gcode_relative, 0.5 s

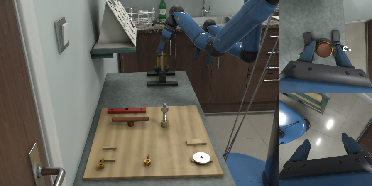R 307 -412 851, 15 1 -99, 72 -69 10, 94. L 543 -184 982, 40 -4 -92, -9 -100 1, 59. Base. Camera 340 1360 1408, 19 -89 -40, -98 -19 -4

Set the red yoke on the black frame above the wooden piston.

T2 G91 G1 X26.8 Y13.0 Z10.3 A-6.8 B0.3 C17.8 S58.8
